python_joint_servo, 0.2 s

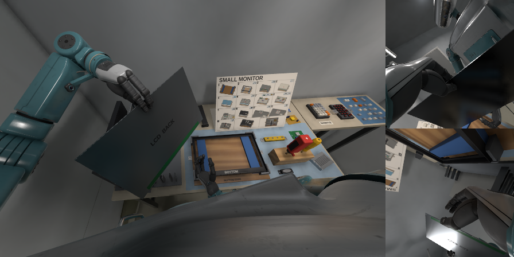R joints 11 25 -93 75 -103 -90 -21, 295 -134 177, 63 -14 76, 70 51 -49, 24, tips 15 28 125, 21 66 126, 4 67 125. L joints 65 18 -46 74 133 -101 -70, 371 34 460, -44 -45 -77, 55 55 -63, 0, tips 15 -41 124, 21 -52 126, 6 -54 125. Torso joints 476. Base. Head -16 54. Camera 95 -19 714, 56 -16 -81, -27 -96 0
right.servo_j([0.196, 0.439, -1.631, 1.316, -1.804, -1.577, -0.371])
right.gripper.move(0.024)
right.move_thumb(0.015, 0.028, 0.125)
right.move_index(0.021, 0.066, 0.126)
right.move_middle(0.004, 0.067, 0.125)
left.servo_j([1.143, 0.315, -0.811, 1.283, 2.323, -1.762, -1.220])
left.gripper.move(0.000)
left.move_thumb(0.015, -0.041, 0.124)
left.move_index(0.021, -0.052, 0.126)
left.move_middle(0.006, -0.054, 0.125)
torso.move(0.476)
base.move(0.000, 0.000, 0.000)
head.move(-0.272, 0.951)

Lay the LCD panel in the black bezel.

right.servo_j([0.296, 0.431, -1.724, 1.242, -1.990, -1.506, -0.430])
right.move_index(0.021, 0.067, 0.126)
left.servo_j([1.144, 0.313, -0.811, 1.276, 2.325, -1.766, -1.219])
left.move_thumb(0.020, -0.075, 0.105)
left.move_index(0.019, -0.026, 0.111)
left.move_middle(0.005, -0.042, 0.119)
